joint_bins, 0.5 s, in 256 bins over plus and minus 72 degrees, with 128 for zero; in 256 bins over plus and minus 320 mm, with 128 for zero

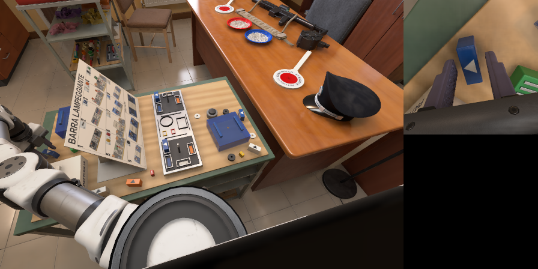R joints -60 85 103 30 82 79 -30, 732 506 44, 0 0 -100, 87 -49 0, 36. Torso joints 609. Base. Camera 239 -18 669, 54 -15 -83, -26 -97 0

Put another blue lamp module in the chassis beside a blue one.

130 127 128 125 128 128 130 0 128 128 128 128
